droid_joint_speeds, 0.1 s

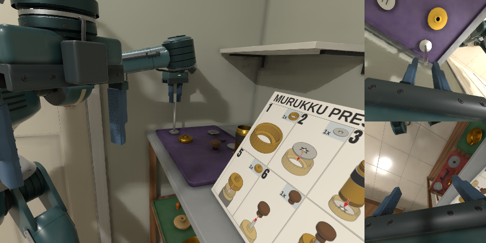R joints 114 12 -92 89 -67 94 -103, 416 14 230, 0 0 -100, 0 100 0, 110. L joints 102 29 78 99 78 94 -146, 132 641 165, 0 0 -100, -28 -96 0, 31. Torso joints 313. Camera 628 -105 330, -50 82 -28, 85 53 3

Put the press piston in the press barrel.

[0.00, 0.00, 0.00, 0.00, 0.00, 0.00, 0.00, 0.00, -0.12, 0.00, 0.25, 0.07, 0.13, -0.18, -0.02, 0.76, 0.000]
